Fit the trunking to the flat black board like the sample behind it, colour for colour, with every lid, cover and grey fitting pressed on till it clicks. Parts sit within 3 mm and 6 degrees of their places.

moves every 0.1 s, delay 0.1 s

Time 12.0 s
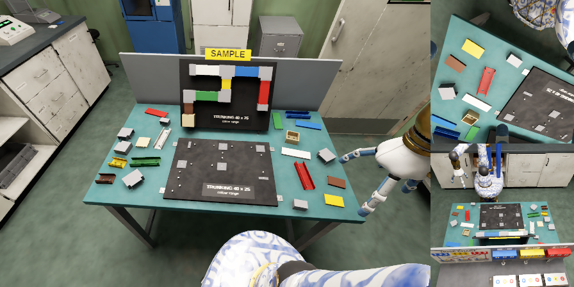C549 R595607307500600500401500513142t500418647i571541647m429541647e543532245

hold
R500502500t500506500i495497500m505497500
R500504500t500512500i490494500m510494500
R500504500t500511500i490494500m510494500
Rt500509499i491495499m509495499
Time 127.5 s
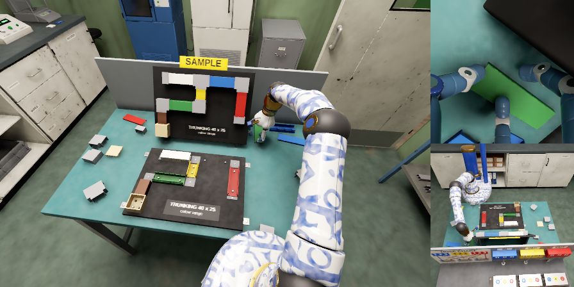C549 R550669406483599502497497600041t500470647i526515646m477514645e565580328

Rm495502502
hold
R501502498m495502502
R502502495m494502502
R503502490m493502502
R504502486
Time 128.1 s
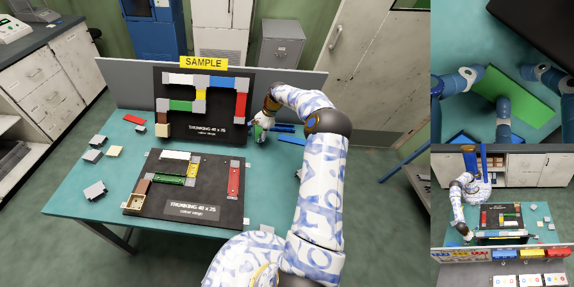C549 R550669405483599502497497600042t500470647i526515647m477516646e565579327

R505502483m493500503
R505503482m493499503
R505503483
R504503484m492497502
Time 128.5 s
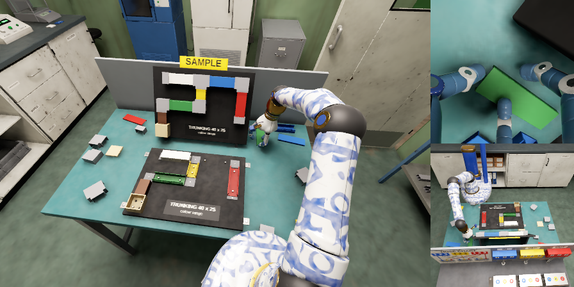C549 R552669398483599503497496600044t500470647i526515647m476518646e567573323

R503503487m492496502
R503503491
R502500496m493496502
R501497498
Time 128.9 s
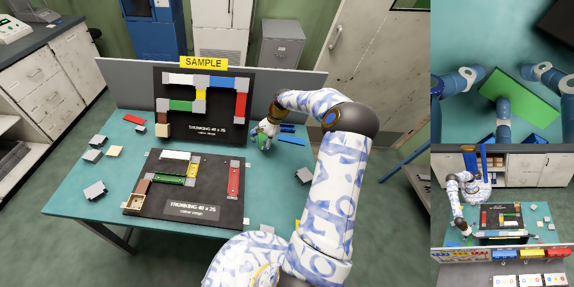C549 R553668393483599503497496600044t500470647i526515647m474516647e569569320

hold
hold
Rm502500499
hold
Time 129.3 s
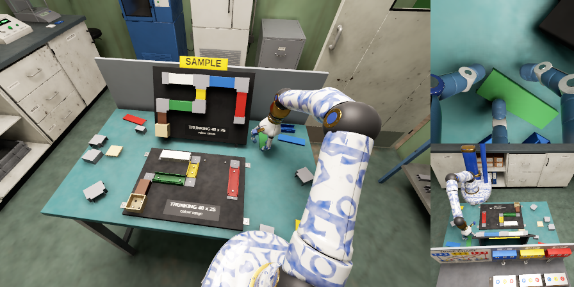C549 R553668393483599502497497600046t500470647i526515647m469513648e569568319

R500498500t500498499i502501500m502502498
R500491500t500495500i504502500m499504499
R500483501t500495500
R502477505496502497500m499503500
R505475509492504494500
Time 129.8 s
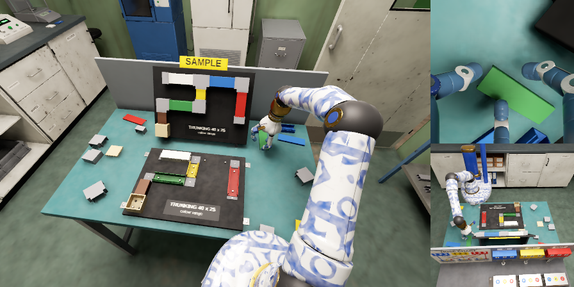C549 R553664393483599502497497600051t500466647i529517647m470516647e568567318

R507485516487506492500
R509498519483508490500
R507511515486506491500
R503519508492503494500
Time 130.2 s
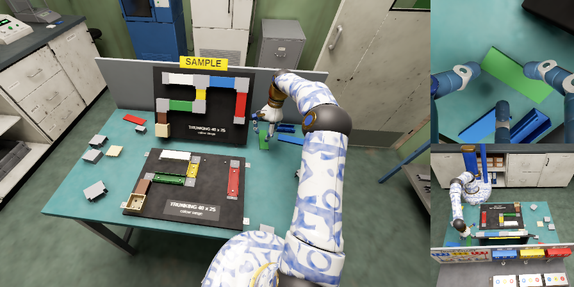C549 R557657399493599485506515599053t500465647i530517647m470518647e561579328

R502518503496502497500
R501515501
R500508500500500499500
hold
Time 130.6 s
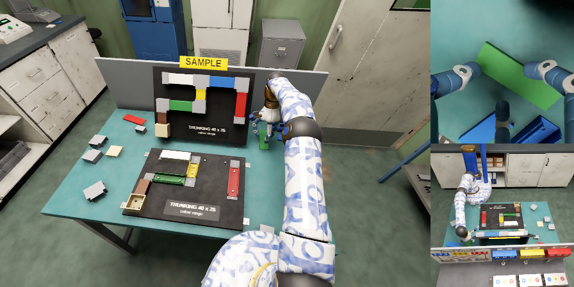C549 R558665401497597477510523597053t500465647i530517647m470518647e557592334

hold
hold
R500504501
R500508501
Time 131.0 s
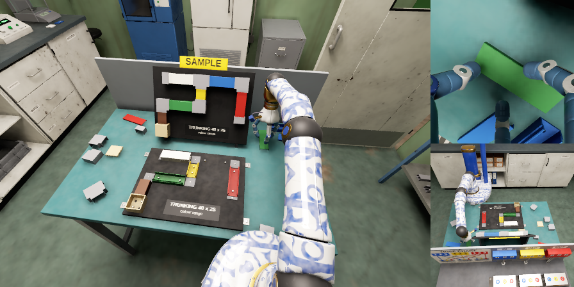C549 R558666401498597477510523597053t500465647i530517647m470518647e557592334

R500509501
R500508500
R500505500
hold
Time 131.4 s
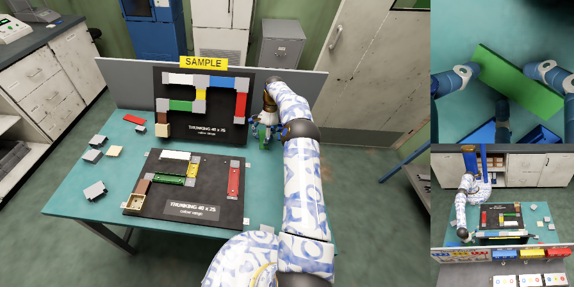C549 R558669401498597477510523597053t500465647i530517647m470518647e557594335

hold
R501500499t500503500i497499500m503498500
R501501499t500509500i493496500m507495500
R500501500t500513500i490494500m511494500
Rt500513500i490494500m511494500
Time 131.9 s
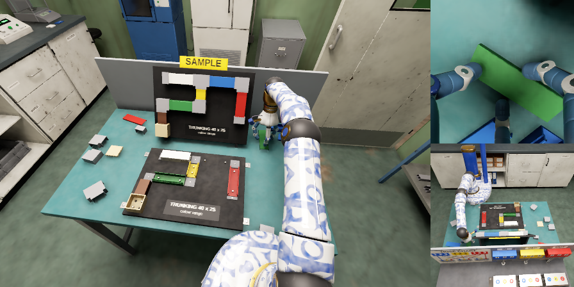C549 R558670401498597477510523597047t500468647i527516647m473516647e557593335

Rt500503499i497499499m503499499
Rt500504498i492497497m508496497
Rt500505497i488495495m512495495
Rt500507498i487494495m513494495
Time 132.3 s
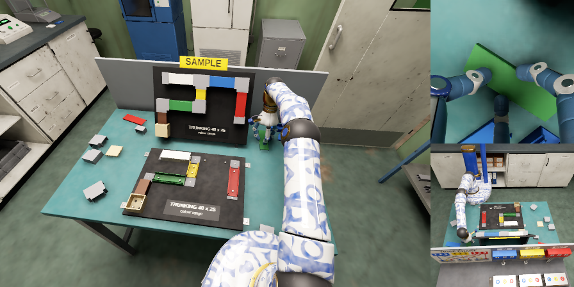C549 R558670401498597478510523597033t500479646i523512647m477512647e557594335

Rt500505498i486495495m514495494
Ri486496495
hold
Rm514497495
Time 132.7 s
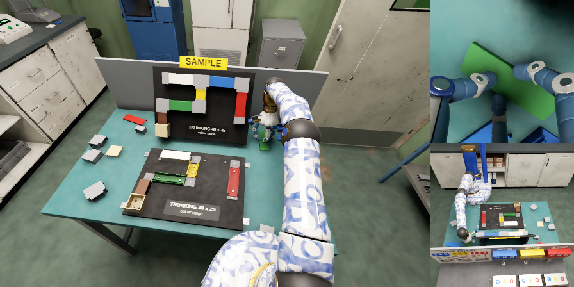C549 R558670401498597477510523597027t500485643i523508647m477508647e557594335

hold
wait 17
R500491500
R500481498500499500500
R500474489500496500500
